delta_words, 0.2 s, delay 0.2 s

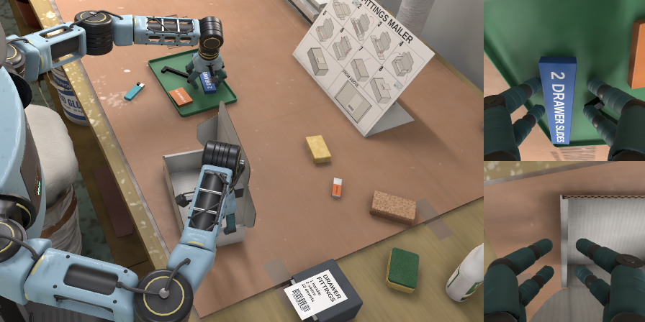R 22 966 662, 0 100 0, -31 0 95, 25, tips 19 -21 131, 19 21 131, -19 21 131, -19 -21 131. L -28 1036 1244, -5 96 27, -97 2 -26, 48, tips 19 32 131, 19 -32 131, -19 -32 131, -19 32 131. Base. Camera 1061, 6 75 66, 100 -8 0

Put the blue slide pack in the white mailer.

R right 2 up 3 near 7 tipaway 0 open 5t500494500i500506500m500506500r500494500 L down 1 away 4 tipnear 1 tipright 1 close 3t500498500i500503499m500502500r500498499 B500500500
